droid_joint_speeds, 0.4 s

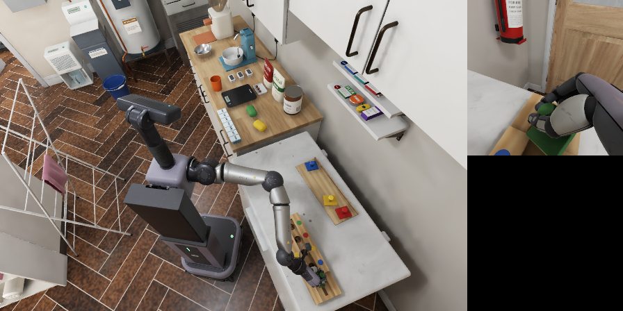R joints 140 87 -115 83 -32 54 140, -226 -678 102, 34 -59 -73, -86 -50 1, 1, tips 14 29 104, 14 47 104, 5 38 52, -8 36 47. Torso joints 819. Base. Camera -449 -487 1267, 54 20 -82, 18 -98 -12

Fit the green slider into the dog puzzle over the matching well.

[-0.02, 0.04, -0.01, -0.04, 0.00, 0.01, 0.03, 1.00, 0.000, 0.000, 0.000, 0.000, 0.000, 0.000, 0.000, 0.000, 0.000, 0.000, 0.000, 0.000, 0.000, 0.000, 0.000, 0.000]
